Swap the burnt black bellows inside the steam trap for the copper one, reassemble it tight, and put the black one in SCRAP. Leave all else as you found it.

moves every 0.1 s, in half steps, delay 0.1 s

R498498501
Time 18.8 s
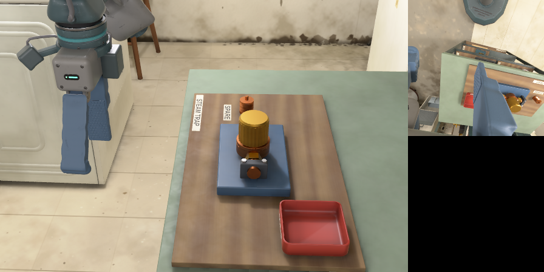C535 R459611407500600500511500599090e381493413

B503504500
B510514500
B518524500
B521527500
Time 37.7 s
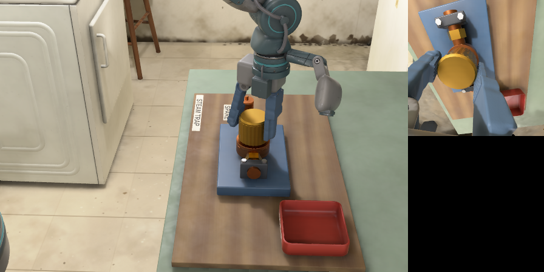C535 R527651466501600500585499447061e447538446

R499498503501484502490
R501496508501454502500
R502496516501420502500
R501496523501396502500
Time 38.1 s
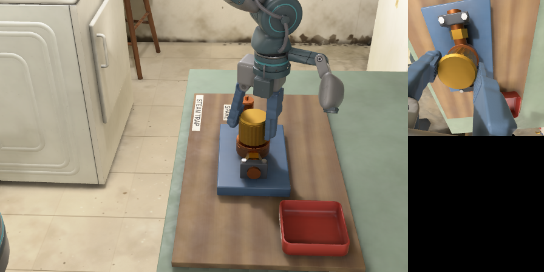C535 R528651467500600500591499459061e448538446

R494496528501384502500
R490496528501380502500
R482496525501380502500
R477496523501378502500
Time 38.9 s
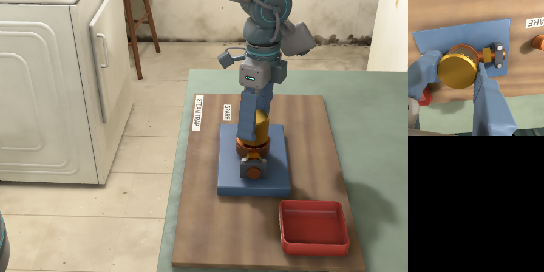C535 R524651477501600500535500593061e445537451

R464496491501380502500
R466496486501380502500
R469496478499380503500
R474496474499380503500
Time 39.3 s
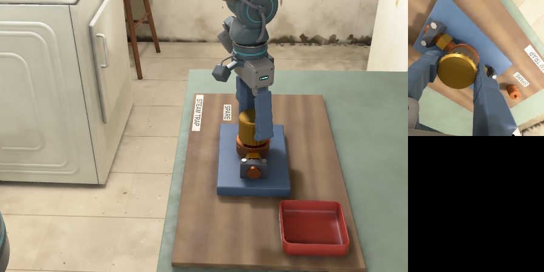C535 R518651477501600500453500588061e442533451

R479496470499380503500
R484496468499380503500
R492496464500378500500
R498496464500378500500
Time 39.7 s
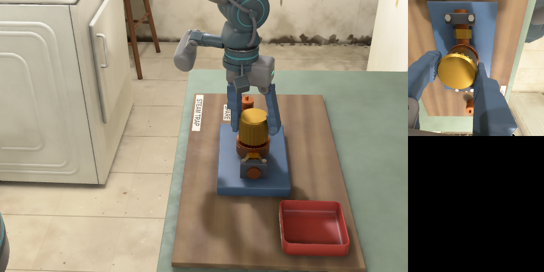C535 R514651472501600500403500523061e441529448

R505496465500380500500
R510496468498380501500
R514496472500388500500
R515498479499404498500
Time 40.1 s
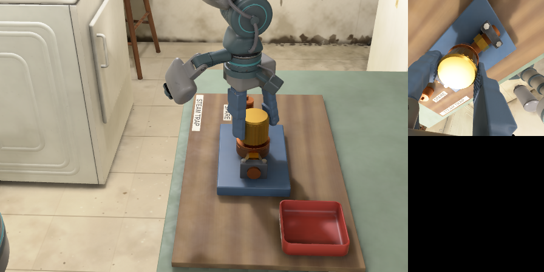C535 R516651465500600501425500433061e442529445

R512498486499434498500
R505498491499468498500
hold
hold
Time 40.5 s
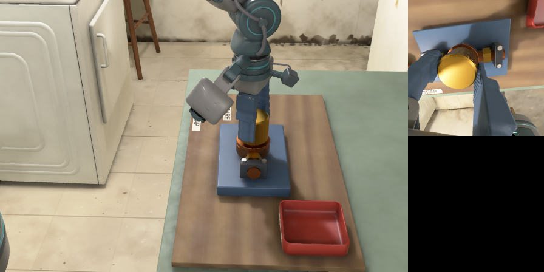C535 R518651463499600500456500410061e443530444

R498498496499500498510
R498498494499500498507
hold
hold
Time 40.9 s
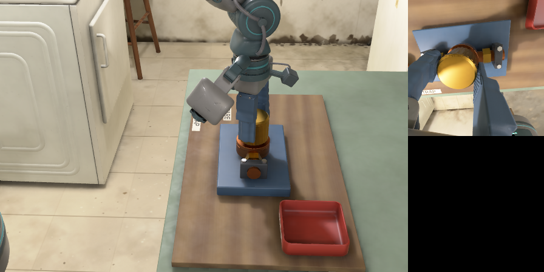C535 R518651463500600500457500410068e443530444

R497496499500502500500
R495496498500508500500
R490496498500522500500
R483496505500562500500
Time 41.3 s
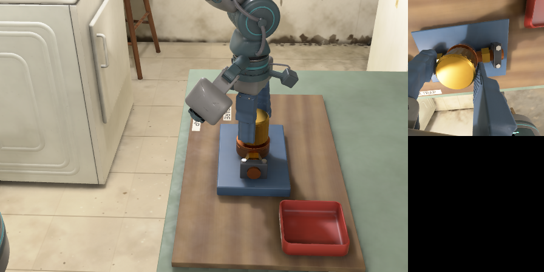C535 R518651463500600500454500411068e443530444

R475496517500600500500
R477498527500622500500
R483498531500628500500
R490498532500628500500
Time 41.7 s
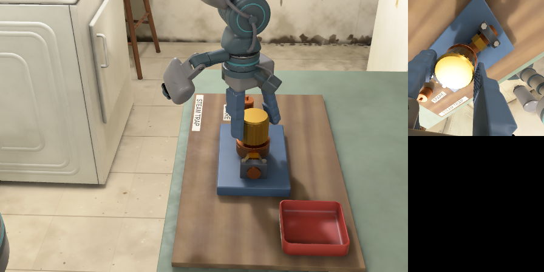C535 R513651468500600500404500472068e440528446

R496496532500628500500
R505496533500628500500
R512498530500628500500
R520498526500626500500
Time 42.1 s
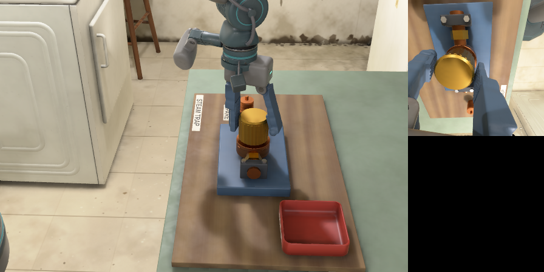C535 R514651474500600499412500548068e441529449

R524498520500626500500
R530496514501628497500
R533496506501628497500
R533496497499628498500
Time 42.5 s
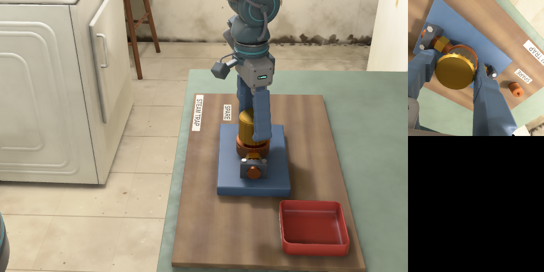C535 R520651478500600500481500598068e443534452

R533498491500626500500
R528498484499626498500
R526496478499628498500
R518496471499628498500
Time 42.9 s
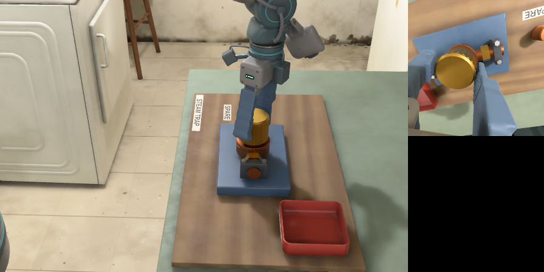C535 R526651476499600500564500576068e447539451

R514496466499628498500
R506498463499626498500
R499496466499624498500
R491498469500610500500
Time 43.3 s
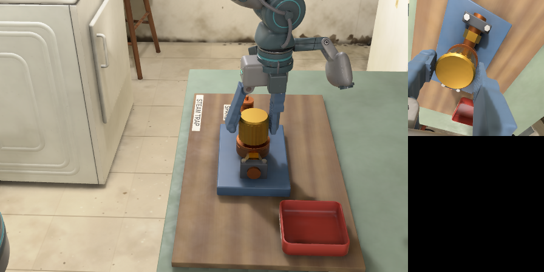C535 R529651469500600500600500498068e448540448

R488496477498590501500
R488498486498554501500
R490496496498520501460
R494496500500502500460
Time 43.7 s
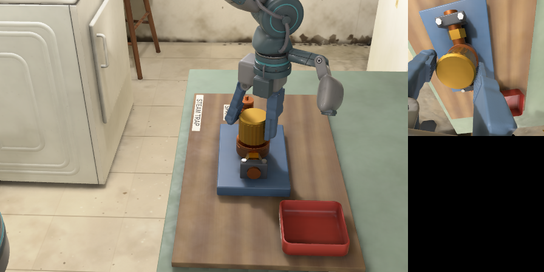C535 R528651466500600500585500447068e448538445

R496498500500498500460
R497498499500500500490
R498498501500494500490
R500498506500468500490
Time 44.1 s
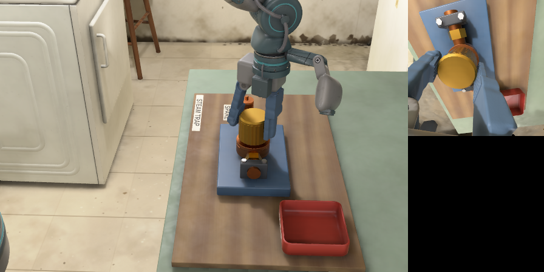C535 R527651466500600500585500447061e447537446

R504498514500438500500
R502498521500408500500
R498498527500390500500
R493498529501380502500
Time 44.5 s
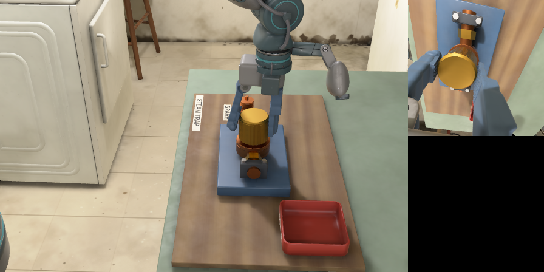C535 R529651469500600500600500493061e448539447

R486498528503378501500
R480498524501378502500
R474498520501378502500
R469498515501380502500
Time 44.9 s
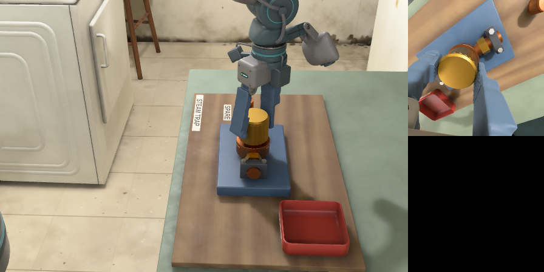C535 R527651475501600500571500570061e447539450

R467498509501380502500
R464498502501380502500
R464498496501378502500
R465498489501378502500
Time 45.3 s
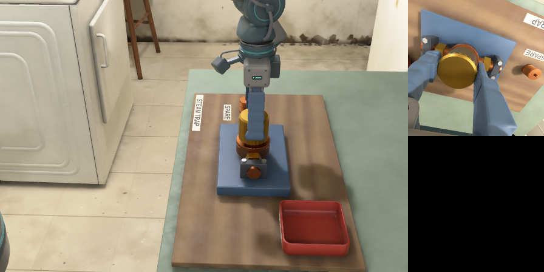C535 R520651477501600500483500599061e443534451

R466498481501380502500
R470498476501380502500
R475498471499380503500
R482498466499380503500
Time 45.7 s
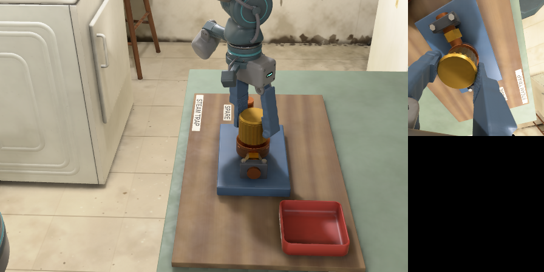C535 R516651475501600500421501561061e441531450

R487496464499380503500
R495496463499380503500
R501494465498380501500
R508492466498380501500
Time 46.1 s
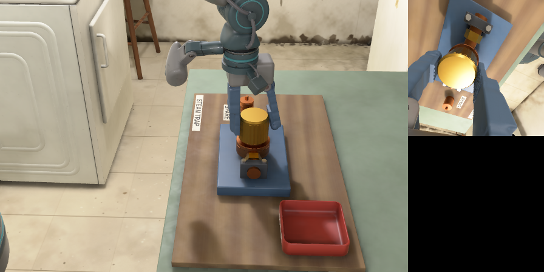C535 R514650468500600501405501470061e441528446

R514490470500382500500
R516490476500396500500
R516488480499416498500
R509492490499450498500
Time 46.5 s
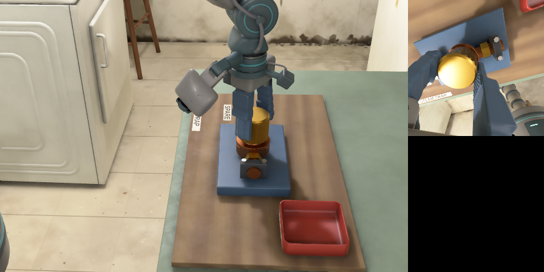C535 R517650464499600501444500417061e442529444

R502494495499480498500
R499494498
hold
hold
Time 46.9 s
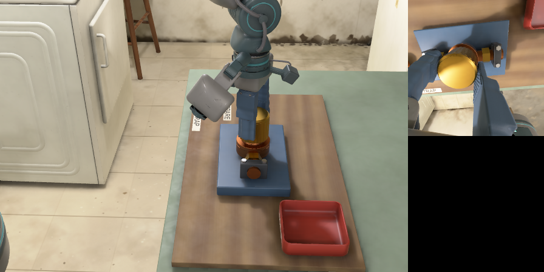C535 R518649463500600500457499410061e442530444

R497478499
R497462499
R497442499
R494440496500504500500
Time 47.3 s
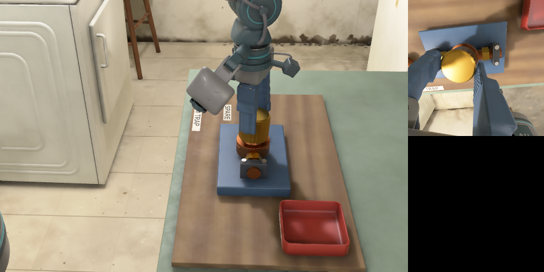C535 R518645463500600500457500410062e441528444

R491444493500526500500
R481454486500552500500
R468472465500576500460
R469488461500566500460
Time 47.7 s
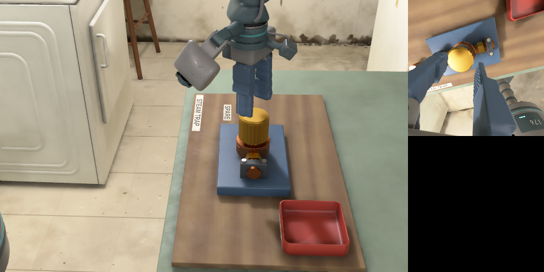C535 R516635462501600500437500423052e436522442

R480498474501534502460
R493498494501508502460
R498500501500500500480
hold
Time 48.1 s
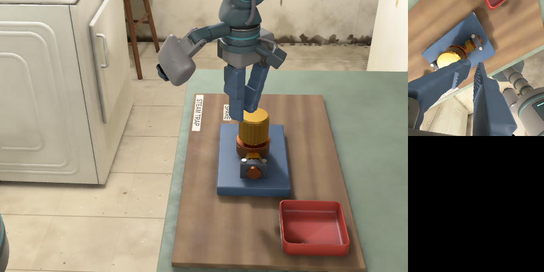C535 R513634457500600500420500439011e434519440

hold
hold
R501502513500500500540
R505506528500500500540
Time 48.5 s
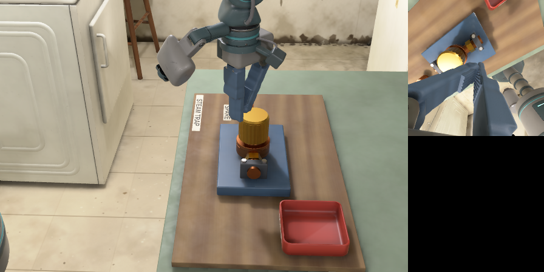C535 R513634458500600500420500439000e434519440

R506508536500500500540
R507506532500500500540
R503502518500500500537
hold
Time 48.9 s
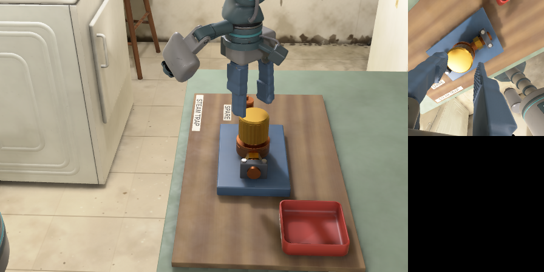C535 R514636464500600500420500439056e435522443

hold
hold
R499518498
R499540498
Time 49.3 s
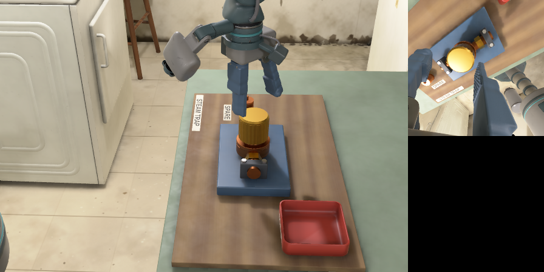C535 R515636465500600500420500439074e436522444

R498558501
R498556501502500499497
R501542502
R503526501
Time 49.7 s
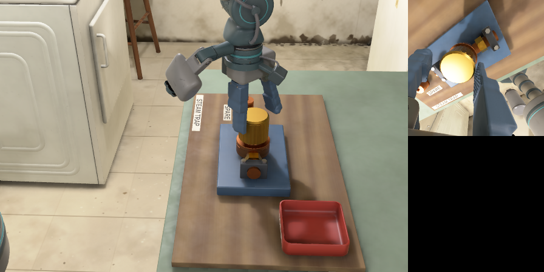C535 R515648465500600500420500439074e440527445

R501512502
hold
hold
hold
hold
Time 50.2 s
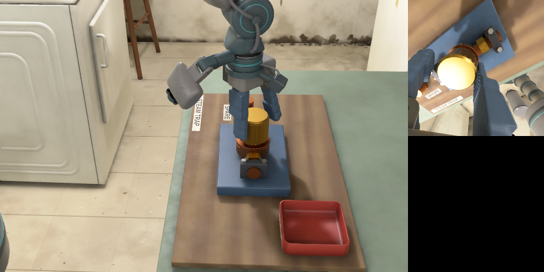C535 R515651466500600500420500439071e441529445

hold
R498496496500500500460
R498496496500500500460
R499496498500500500460
R497498499500500500490
R497496499500500500490
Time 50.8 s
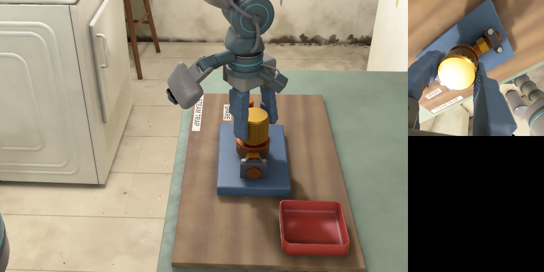C535 R516650466500600500420500439061e441529445

R497494499500500500490
R497490499
R497488499
R497478499
R497462499
R499444498
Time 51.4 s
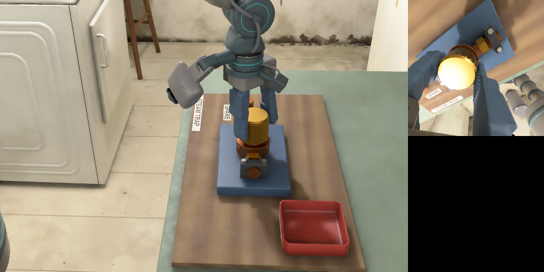C535 R515650466499600500420499440061e441529445

R497438497
R494438492500516500500
R486444486500542500500
R472460464500572500500
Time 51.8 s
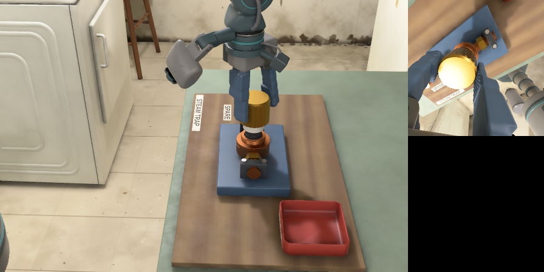C535 R515639465500600500418500442060e437524444

R461484436500592500500
R455502413500602500500
R458508403500606500500
R464512409500608500500
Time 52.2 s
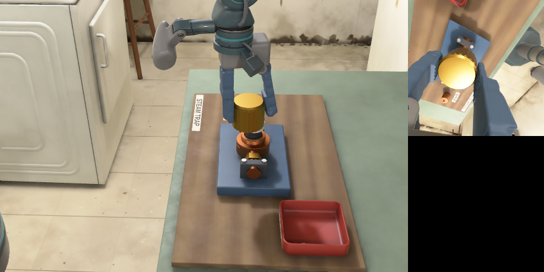C535 R509635454500600500400500497060e431517438

R473518418501608502500
R481536434500608500500
R491556447498606501500
R501578467498604501500
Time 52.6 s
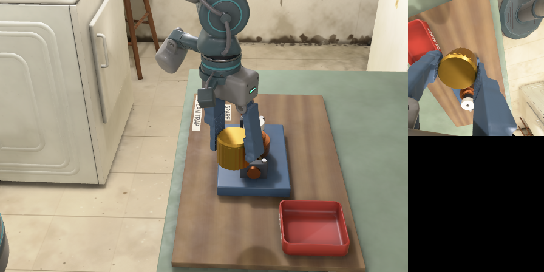C535 R504640438500600501426499567060e430514430

R514594486498600501500
R517594499499588498500
R514576503499568498500
R507548501499544498500
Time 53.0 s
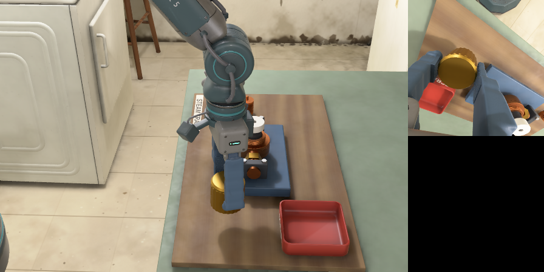C535 R506658434499600501485499599060e440524429

R502530499
R500516500499504498500
R497506499
R498500501499500498510
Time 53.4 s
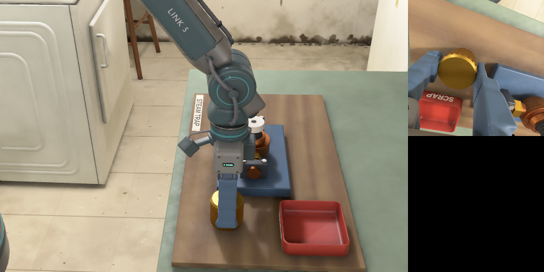C535 R507666434500600501505499600060e445530429

hold
hold
R498500501
hold
